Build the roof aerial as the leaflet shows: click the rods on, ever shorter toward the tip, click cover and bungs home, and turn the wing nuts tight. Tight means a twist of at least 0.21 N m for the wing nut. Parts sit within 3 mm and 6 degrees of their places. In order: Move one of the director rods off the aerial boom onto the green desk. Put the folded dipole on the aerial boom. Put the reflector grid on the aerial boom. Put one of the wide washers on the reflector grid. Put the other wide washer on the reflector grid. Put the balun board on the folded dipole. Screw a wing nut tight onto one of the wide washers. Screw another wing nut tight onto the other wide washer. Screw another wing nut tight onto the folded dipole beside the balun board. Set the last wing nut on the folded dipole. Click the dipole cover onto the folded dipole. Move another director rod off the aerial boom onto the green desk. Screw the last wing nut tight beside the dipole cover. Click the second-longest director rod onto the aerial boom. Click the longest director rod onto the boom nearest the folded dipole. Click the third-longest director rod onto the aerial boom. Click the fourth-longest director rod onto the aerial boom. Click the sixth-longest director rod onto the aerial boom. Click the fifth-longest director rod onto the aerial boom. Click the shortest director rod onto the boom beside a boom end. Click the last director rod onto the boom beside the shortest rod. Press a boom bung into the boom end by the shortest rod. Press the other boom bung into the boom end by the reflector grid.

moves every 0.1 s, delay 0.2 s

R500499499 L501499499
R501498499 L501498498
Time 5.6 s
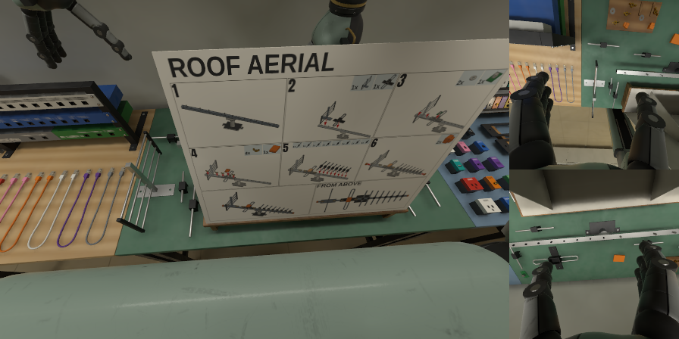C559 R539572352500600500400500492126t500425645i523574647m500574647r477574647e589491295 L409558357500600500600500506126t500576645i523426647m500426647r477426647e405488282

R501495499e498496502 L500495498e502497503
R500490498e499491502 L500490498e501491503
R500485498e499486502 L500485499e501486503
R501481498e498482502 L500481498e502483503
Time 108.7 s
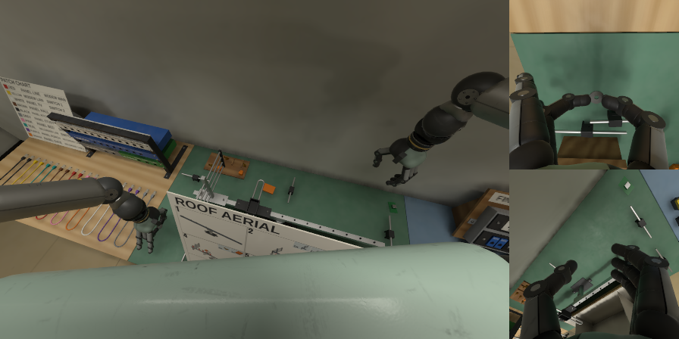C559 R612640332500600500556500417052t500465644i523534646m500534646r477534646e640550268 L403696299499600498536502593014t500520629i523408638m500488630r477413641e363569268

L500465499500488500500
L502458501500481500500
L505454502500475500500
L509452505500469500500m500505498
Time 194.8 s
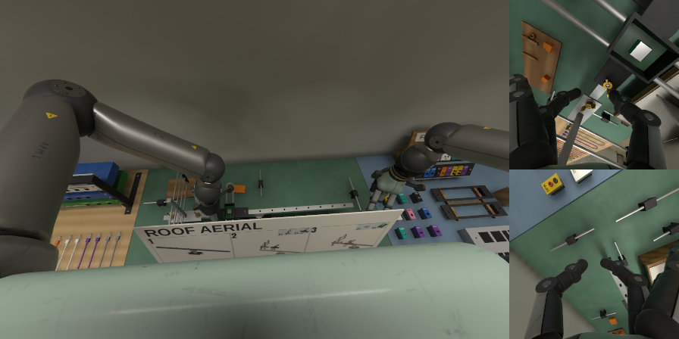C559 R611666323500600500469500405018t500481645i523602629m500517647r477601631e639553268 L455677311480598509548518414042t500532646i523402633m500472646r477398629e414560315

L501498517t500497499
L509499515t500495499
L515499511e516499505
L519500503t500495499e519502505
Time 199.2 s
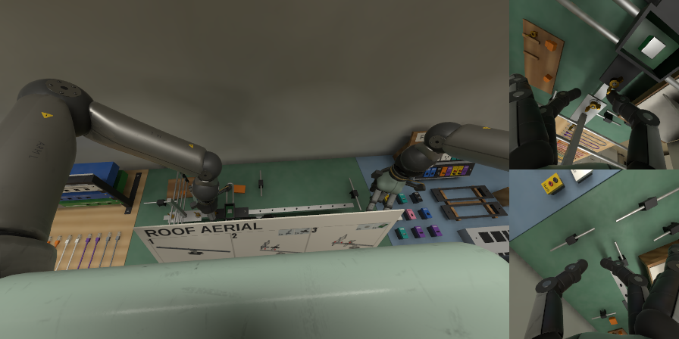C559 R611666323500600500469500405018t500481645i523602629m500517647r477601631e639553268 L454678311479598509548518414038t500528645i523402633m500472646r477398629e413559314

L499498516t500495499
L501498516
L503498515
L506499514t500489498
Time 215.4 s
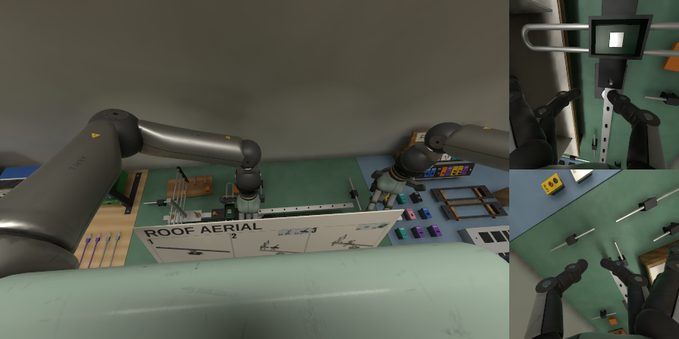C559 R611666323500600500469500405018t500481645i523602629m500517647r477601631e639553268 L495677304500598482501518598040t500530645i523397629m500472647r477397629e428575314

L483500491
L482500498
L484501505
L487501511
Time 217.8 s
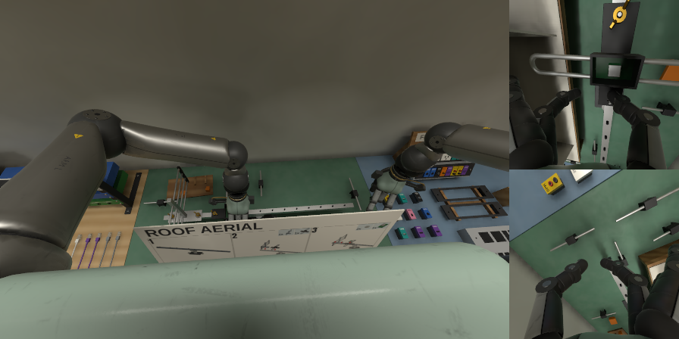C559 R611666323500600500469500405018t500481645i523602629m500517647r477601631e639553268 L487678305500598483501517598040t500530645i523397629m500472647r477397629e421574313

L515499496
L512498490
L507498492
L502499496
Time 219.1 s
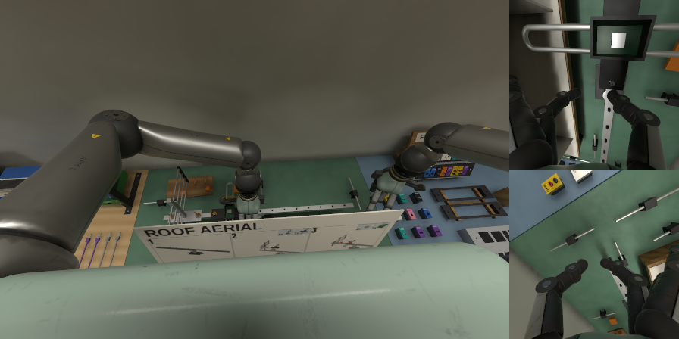C559 R611666323500600500469500405018t500481645i523602629m500517647r477601631e639553268 L495677304500598483501517598040t500530645i523397629m500472647r477397629e428576314

L497499492
L500500501
L503500509
L503500509
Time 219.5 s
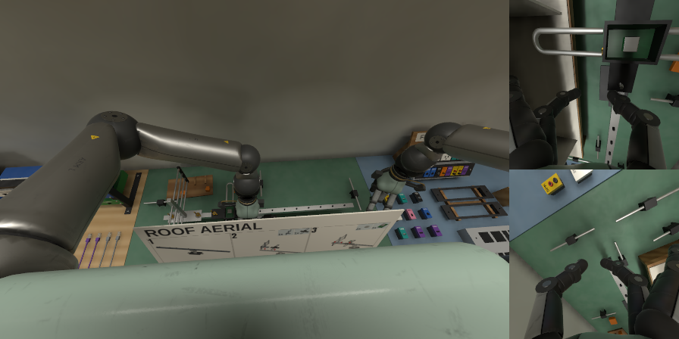C559 R611666323500600500469500405018t500481645i523602629m500517647r477601631e639553268 L494677300500598483501517598040t500530645i523397629m500472647r477397629e427576314

hold
L497499493
L494498486
L492498486
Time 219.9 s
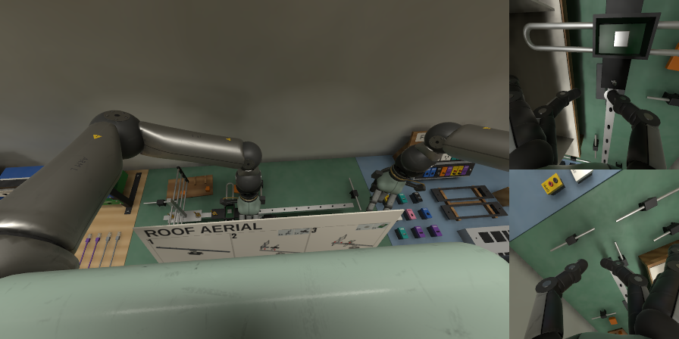C559 R611666323500600500469500405018t500481645i523602629m500517647r477601631e639553268 L495678303500598482501518598040t500530645i523397629m500472647r477397629e428576314

L492499490
L492500494
L493500496
L495499498
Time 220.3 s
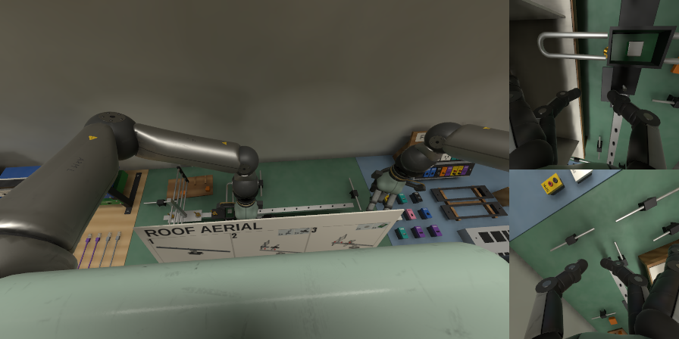C559 R611666323500600500469500405018t500481645i523602629m500517647r477601631e639553268 L493677299500598483501517598040t500530645i523397629m500472647r477397629e426576314

hold
L499499499
hold
hold
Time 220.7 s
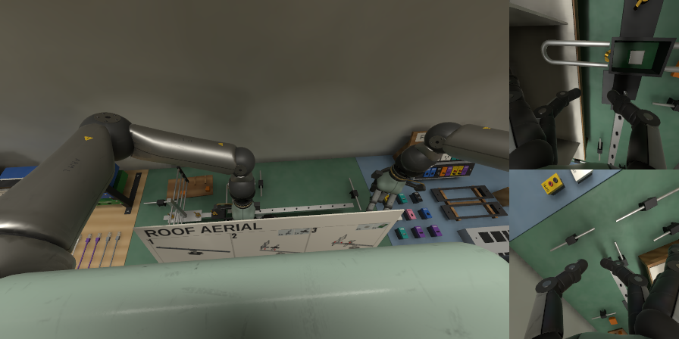C559 R611666323500600500469500405018t500481645i523602629m500517647r477601631e639553268 L491677298500598483501517598040t500530645i523397629m500472647r477397629e424576313

L501500503
L503500506
L505499504
L505498501
L504497499
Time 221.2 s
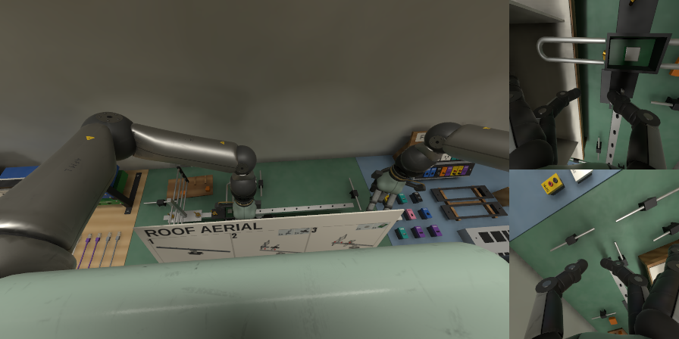C559 R611666323500600500469500405018t500481645i523602629m500517647r477601631e639553268 L492677300500598482500518598040t500530645i523397629m500472647r477397629e425576313

L502495499
L501492499
L499490503
L493489516
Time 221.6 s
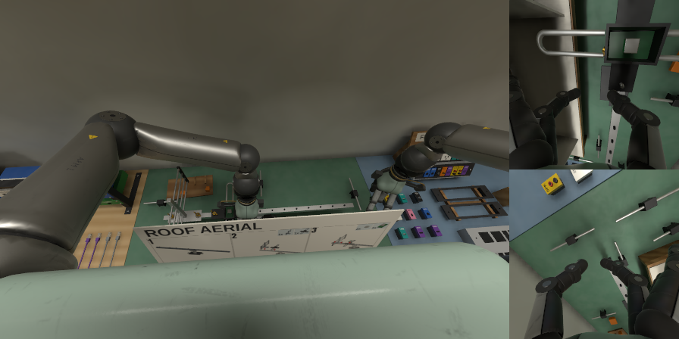C559 R611666323500600500469500405018t500481645i523602629m500517647r477601631e639553268 L494676300500598483501517598040t500530645i523397629m500472647r477397629e426576314

L488490527e492484503
L490494521
hold
L499499499
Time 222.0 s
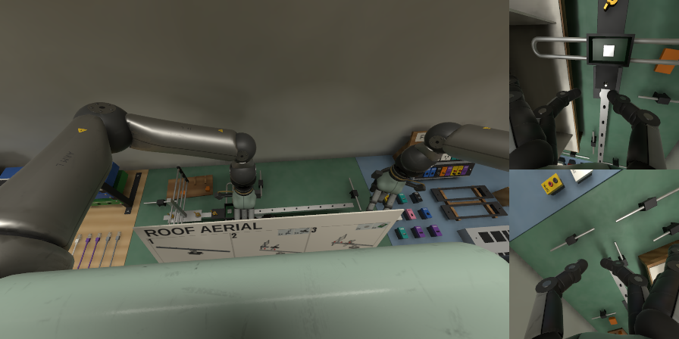C559 R611666323500600500469500405018t500481645i523602629m500517647r477601631e639553268 L491672308500598483501517598040t500530645i523397629m500472647r477397629e424572315

hold
hold
hold
L499500499
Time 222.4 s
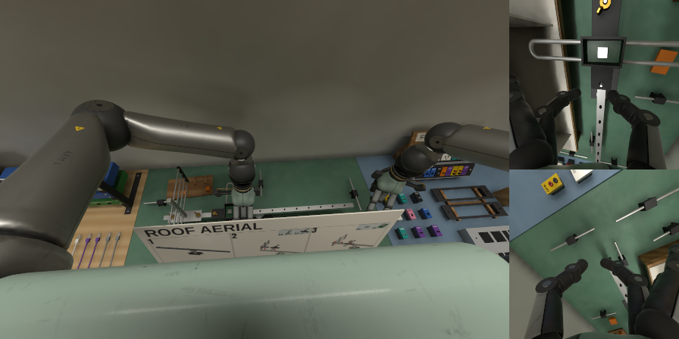C559 R611666323500600500469500405018t500481645i523602629m500517647r477601631e639553268 L490671309500598483501517598040t500530645i523397629m500472647r477397629e424570315

hold
L499500498
hold
hold
hold
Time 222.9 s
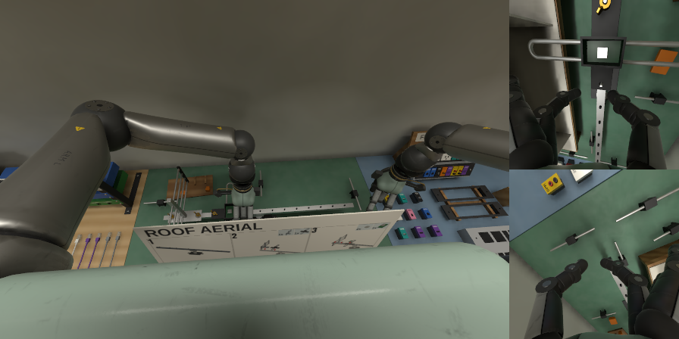C559 R611666323500600500469500405018t500481645i523602629m500517647r477601631e639553268 L491672308500598483501517598040t500530645i523397629m500472647r477397629e424570315

L499494501500498499500t500504500m500496500
L500489503500494499500t500507500m500493500e497488502
L503492507500488499500e501486503
L506498512501482499500
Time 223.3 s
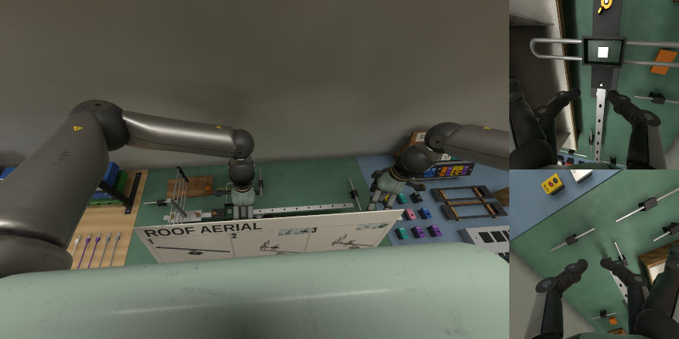C559 R611666323500600500469500405018t500481645i523602629m500517647r477601631e639553268 L491670309501598482498518598042t500531645i523397629m500471647r477397629e423570315

L508503513502474499500
L508506513503467499500
L508508513503463499500
L508507513503462499500
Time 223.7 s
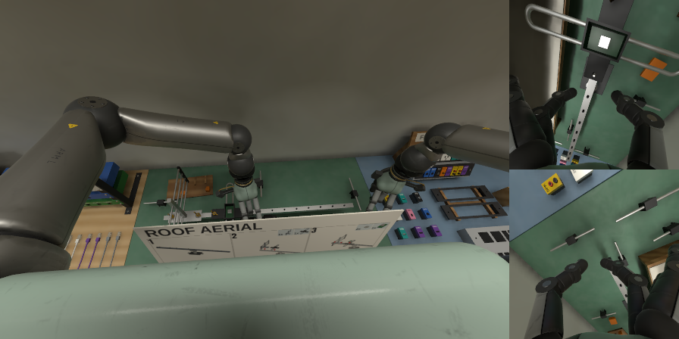C559 R611666323500600500469500405018t500481645i523602629m500517647r477601631e639553268 L494670314507599485468516593052t500536645i523397629m500466646r477397629e422568315

L507507512504462499500
L506508512504461500500
L504508513504461500500e503512497
L503508515504460501500
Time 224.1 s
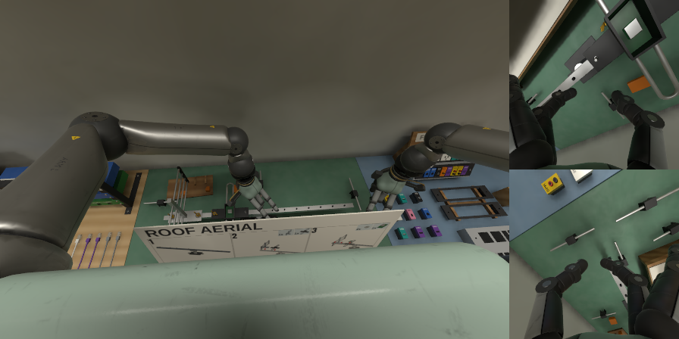C559 R611666323500600500469500405018t500481645i523602629m500517647r477601631e639553268 L498674320513599496422513562053t500536645i523397629m500466646r477397629e420576313

L500508514504461502500
L497508514504461502500
L495507514503461502500
L494506514503461502500
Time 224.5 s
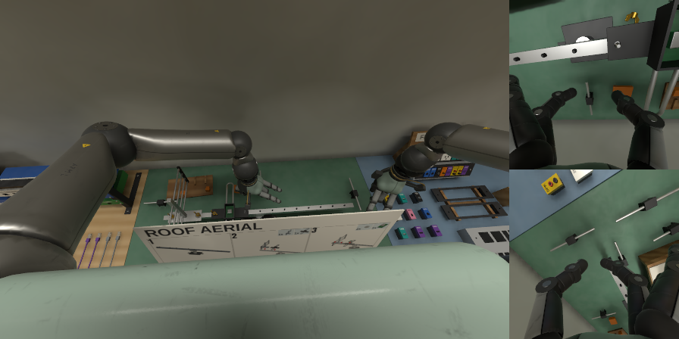C559 R611666323500600500469500405018t500481645i523602629m500517647r477601631e639553268 L498678327510599508401509508053t500536645i523397629m500466646r477397629e422581311

L492506513503461503500e518504501
L491506513502461504500e522494506
L489506514501461504500e526485509
L489506513501461504500e527484508
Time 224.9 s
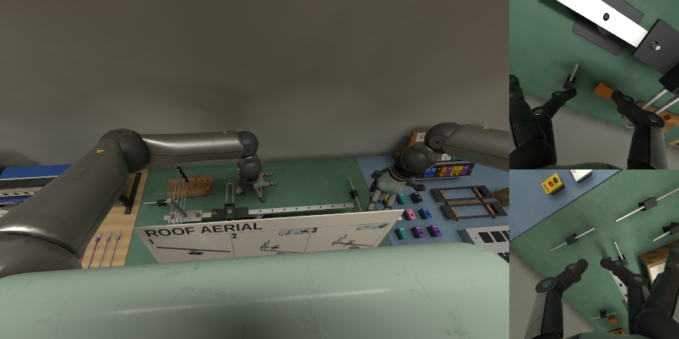C559 R611666323500600500469500405018t500481645i523602629m500517647r477601631e639553268 L496681334499599514413506451053t500536645i523397629m500466646r477397629e427585310

L489505514501461504500e528486506
L488507513500461503500e524499501
L486510515500463503500e522509497
L483516515499467503500
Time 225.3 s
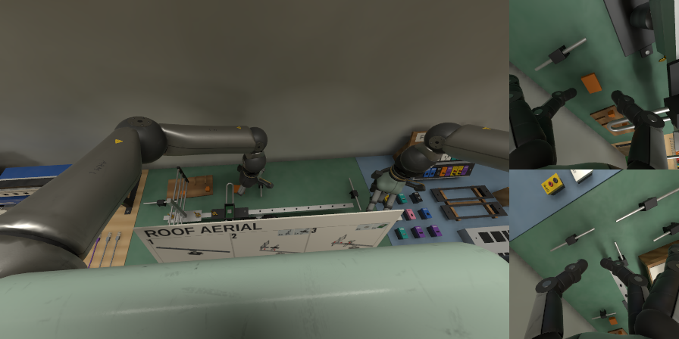C559 R611666323500600500469500405018t500481645i523602629m500517647r477601631e639553268 L491684340485598510454502411053t500536645i523397629m500466646r477397629e438579313

L485523513499479501500
L486529509500492500500
L490526504501498500500
L495519501
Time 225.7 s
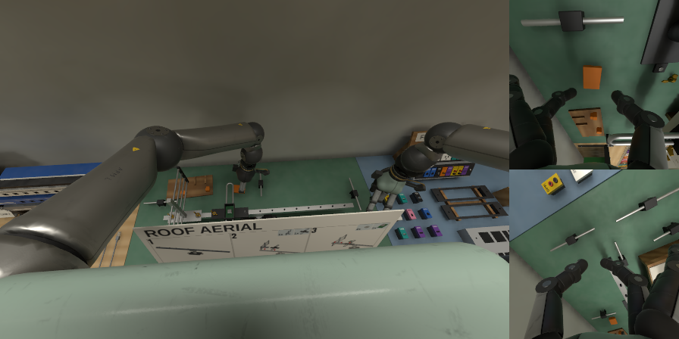C559 R611666323500600500469500405018t500481645i523602629m500517647r477601631e639553268 L485693346480598500493499400053t500536645i523397629m500466646r477397629e446584311

L498509499
hold
hold
hold
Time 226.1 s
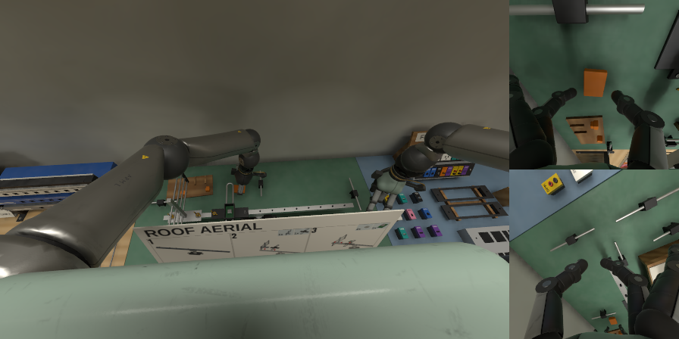C559 R611666323500600500469500405018t500481645i523602629m500517647r477601631e639553268 L483700347480598501494499400053t500536645i523397629m500466646r477397629e449589309

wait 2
L498503499
L497508499t500498500m500502500
L496512498501501500500t500497500i500501501m500505500r500501500
L496514499t500490498i500505504m500515497r500503502
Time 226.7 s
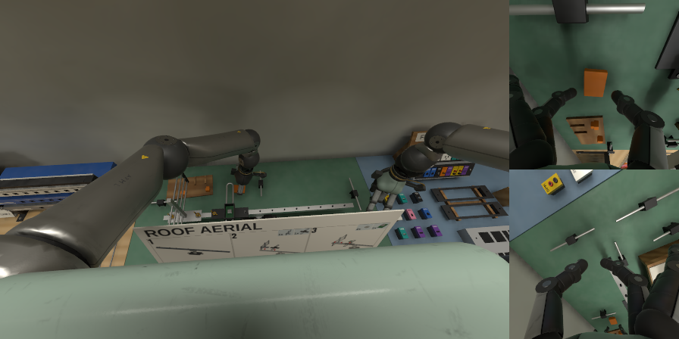C559 R611666323500600500469500405018t500481645i523602629m500517647r477601631e639553268 L483700347480598501493500400053t500536645i523397629m500466646r477397629e448589309

L496513498t500498500i500501500m500502500r500499500
L497510498t500496500m500502500
L498505499t500496501i500497498m500501502
L499502499m500504501
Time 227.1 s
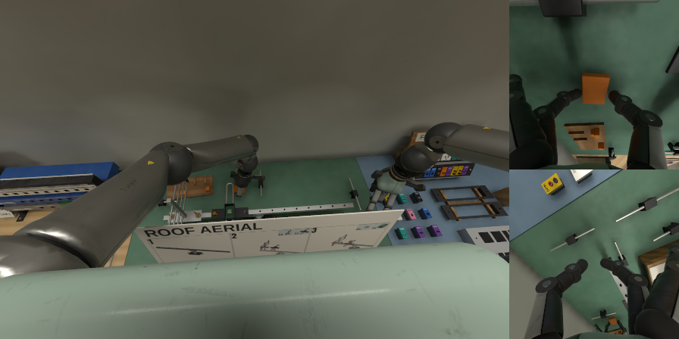C559 R611666323500600500469500405018t500481645i523602629m500517647r477601631e639553268 L482706347480598502493500400038t500531644i523400631m500475645r477399630e450592307

Lt500496500
Lt500493498i500502502m500511497r500501501
Lt500479493i500504503m500531487r500504503
Lt500467485i500506506m500547472r500506505
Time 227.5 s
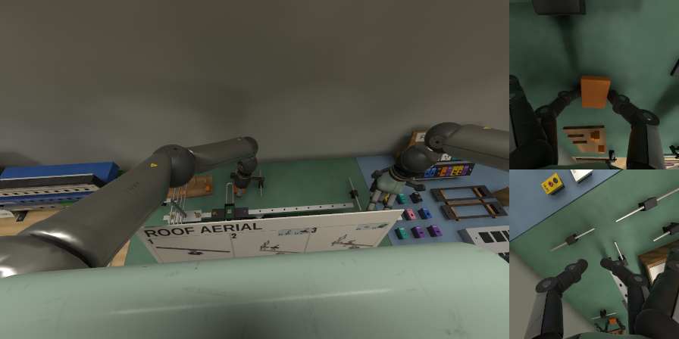C559 R611666323500600500469500405018t500481645i523602629m500517647r477601631e639553268 L481708347480598502493500400037t500528645i523397629m500474647r477398629e451593306

L499498498t500466484i500506505m500548470r500506505
L499492498t500466484i500506505m500548471r500506505
L499484499i500506505r500506505
L500473498t500467485i500507505m500548472r500507505
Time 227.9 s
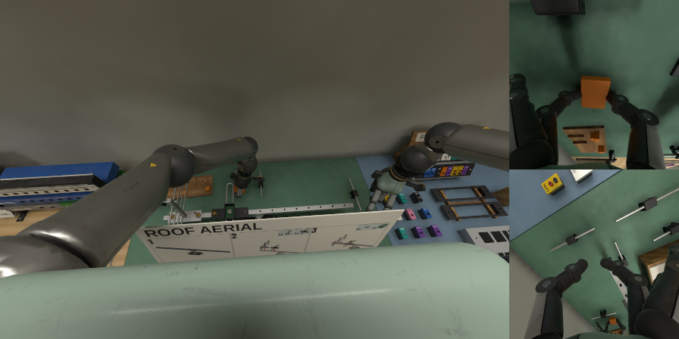C559 R611666323500600500469500405018t500481645i523602629m500517647r477601631e639553268 L481708347480598502493500400033t500526644i523403634m500476646r477403634e451593306

L504465495500502500500i500507505r500507504e488479512
L514463489500509500500t500468485i500504503m500547472r500507504
L525465483499518500500i500504502r500507504
L533472476499527500500i500501501m500547473r500507504
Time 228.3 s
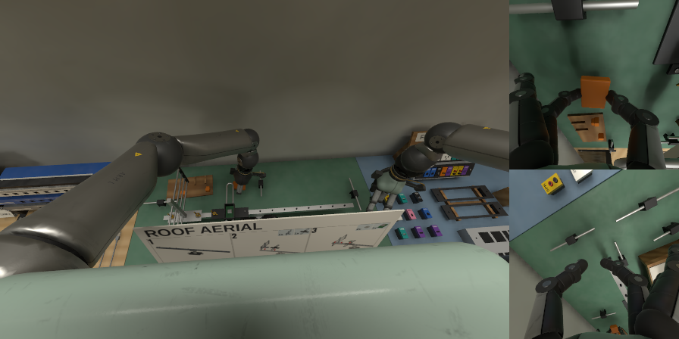C559 R611666323500600500469500405018t500481645i523602629m500517647r477601631e639553268 L483696346480598503490501401033t500526644i523410640m500476646r477412640e445587310

L535477471500534501500m500547472r500507504e515477507
L526477463500537501500i500502501r500506503e508474508
L514474459500537501500i500501500e501468509
L499473455499538500500e491467509
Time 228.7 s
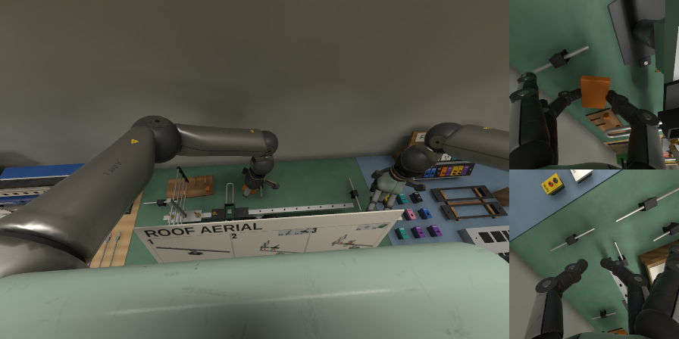C559 R611666323500600500469500405018t500481645i523602629m500517647r477601631e639553268 L497684336483598511449501414033t500526644i523412640m500476646r477419644e446579313

L486474456499538500500i500502501m500548472e480469508
L475477463499536500500i500505502r500501500
L468480471499533501500
L465484479499527501500
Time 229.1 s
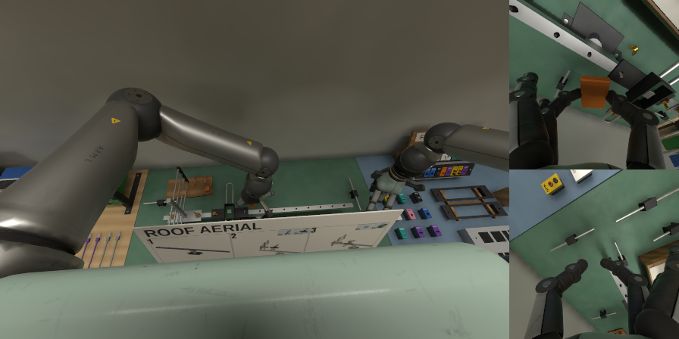C559 R611666323500600500469500405018t500481645i523602629m500517647r477601631e639553268 L495673318491598519411501455033t500526644i523414642m500476646r477422645e442565317

L465489485499521500500i500504502e455491496
L468494489499513500500
L474499492500506500500
L484505496
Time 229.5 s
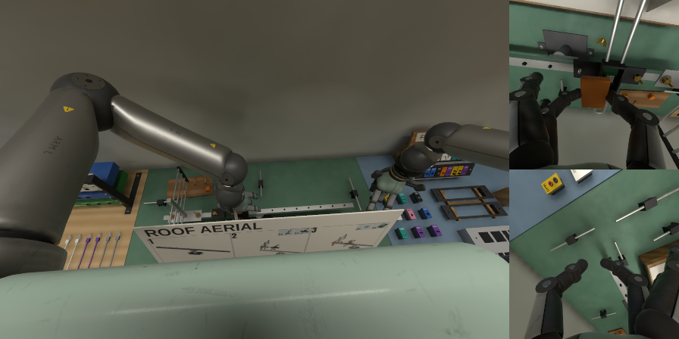C559 R611666323500600500469500405018t500481645i523602629m500517647r477601631e639553268 L481667310499598521400500491033t500526644i523420644m500476646r477423645e425558317

L494510498
L499508499
hold
hold
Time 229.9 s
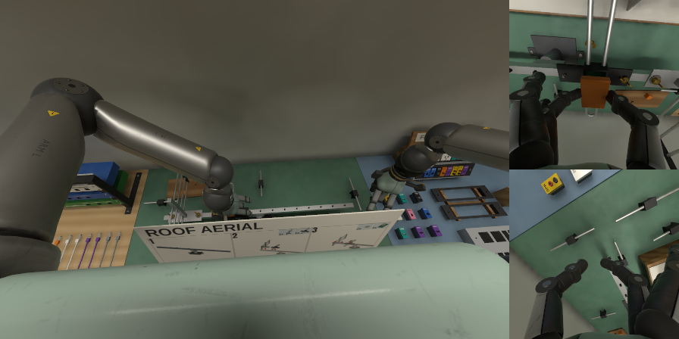C559 R612666323500600500469500405018t500481645i523602629m500517647r477601631e639553268 L476670309499598521400500495033t500526644i523422645m500476646r477423645e417559315

hold
hold
hold
L498502499500501499500
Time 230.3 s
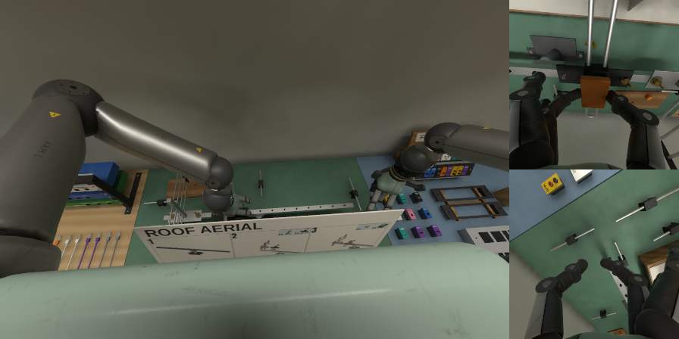C559 R611666323500600500469500405018t500481645i523602629m500517647r477601631e639553268 L476670309499598521400500494033t500526644i523422645m500476646r477423645e417560315

L498504500
L498505499
L499504499501500499500
L499504499
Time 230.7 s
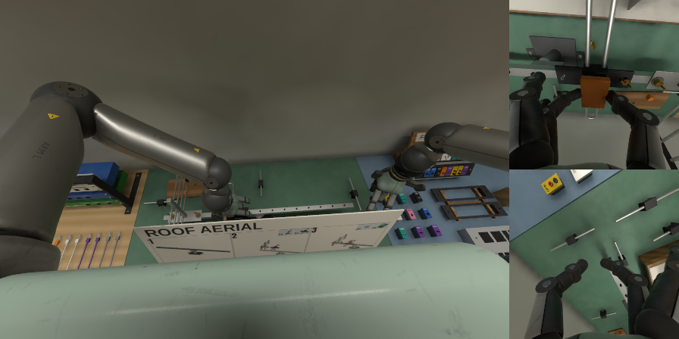C559 R611666323500600500469500405018t500481645i523602629m500517647r477601631e639553268 L475671309500598521400501495033t500526644i523422645m500476646r477423645e416561315

L499504499
L499507498
L499510498
L499511498
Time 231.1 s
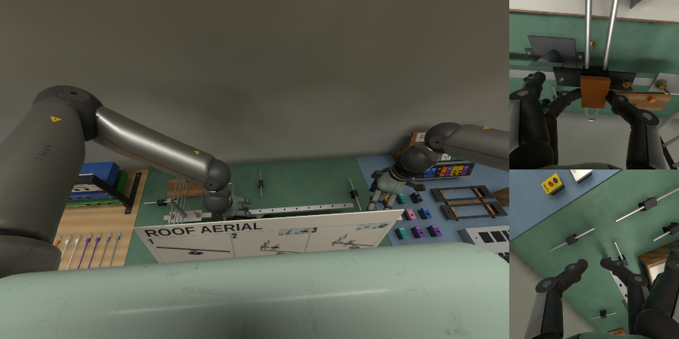C559 R611666323500600500469500405018t500481645i523602629m500517647r477601631e639553268 L476673309501598521400502495033t500526644i523422645m500476646r477423645e415562314

L499513499
L498513499499500500500t500466484m500550469
L498511499
L498505498
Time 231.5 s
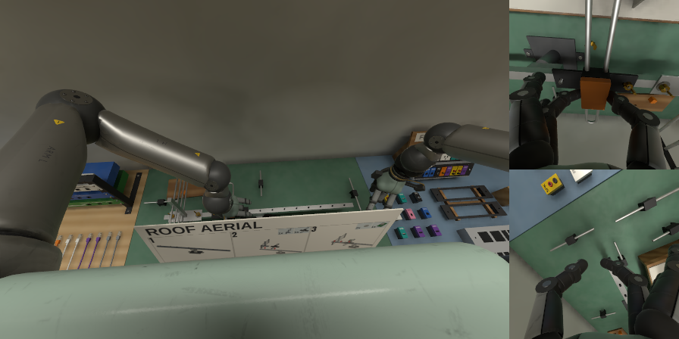C559 R611666324500600500469500405018t500481645i523602629m500517647r477601631e639553269 L476675310501597522400502495032t500526643i523422645m500476645r477423645e415564315

L498500498
L498497498
L498494498
hold
